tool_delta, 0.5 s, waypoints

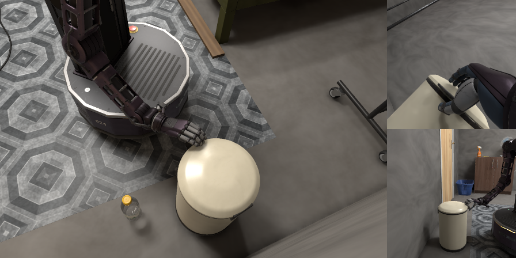R 74 779 393, 74 55 -39, 52 -83 -20, 48, tips 13 9 104, 18 70 105, 3 70 105, -10 71 102, -23 72 92. Camera 1137, 7 87 48, 100 -8 0

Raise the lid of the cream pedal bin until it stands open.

R493541487502500502501t500500500i500500500m500500500
